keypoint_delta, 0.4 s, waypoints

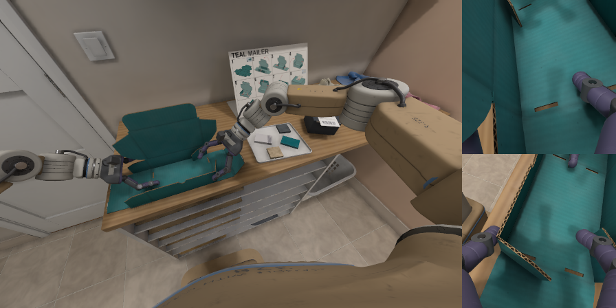R -78 427 316, -67 66 -34, -57 -17 80, 79, tips 0 -47 146, 0 48 147. L -269 451 314, 78 54 33, 18 31 -93, 70, tips 0 44 147, 0 -43 147. Base. Camera 481, 0 76 66, 100 0 0

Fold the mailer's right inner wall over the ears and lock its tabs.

R500500502497499504503501496t500501500i500501500 L462499488494500516498504492t500501500i500513499 B500501500
